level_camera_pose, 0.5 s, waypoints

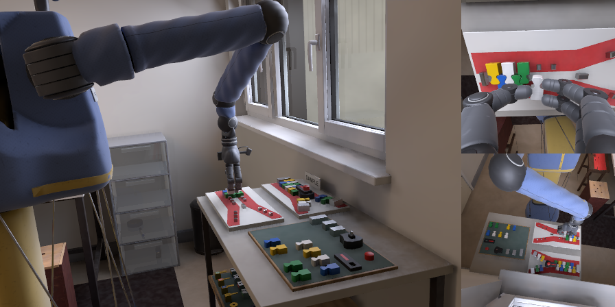R -26 472 1521, 0 100 -1, 16 -1 -99, 16, tips 0 -22 159, 15 15 161, -15 17 160. Camera 537, -2 21 98, 100 7 0
R493618630500600499516499401016t500500500i500500500m500500500

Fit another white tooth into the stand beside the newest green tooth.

R492618632500600500525500403001t500506497i500496498m500496498
